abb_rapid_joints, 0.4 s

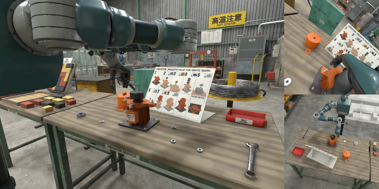R joints 86 29 -91 127 -132 93 -82, 447 33 1047, 0 5 -100, 100 0 0, 74, tips 15 2 124, 23 91 125, 7 92 125, -10 40 66, -21 39 60. Torso joints 766. Base. Camera -140 -499 1190, 81 54 -23, 55 -83 -4
MoveAbsJ [85.7,28.5,-90.7,127.1,-131.9,93.0,-81.7], vmax, fine, tool0;
g_MoveTo 74.3;
Set_thumb [15.3,2.2,124.1];
Set_index [23.3,91.5,125.4];
Set_middle [6.6,91.6,125.2];
Set_ring [-9.6,39.6,66.0];
Set_little [-21.4,39.1,59.8];
Set_torso [765.9];
Set_base [0.0,0.0,0.0];

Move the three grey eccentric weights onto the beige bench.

MoveAbsJ [88.8,41.2,-89.4,127.7,-128.0,87.8,-93.6], vmax, fine, tool0;
g_MoveTo 74.2;
Set_thumb [15.2,1.8,123.9];
Set_index [23.3,91.3,125.4];
Set_middle [6.6,91.5,125.2];
Set_ring [-9.6,39.7,66.2];
Set_little [-21.3,39.1,59.8];
